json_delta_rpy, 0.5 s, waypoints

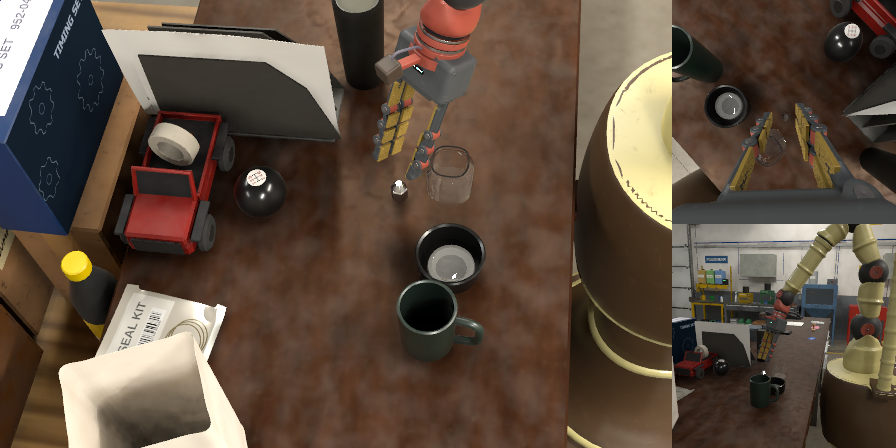R 452 97 103, 24 28 -93, 76 -65 0, 38. Camera 341 805 1149, 15 -49 -86, -98 -15 -9

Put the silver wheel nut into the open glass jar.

{"arm": {"position": {"x": 5.2, "y": 0.0, "z": -68.9}}}
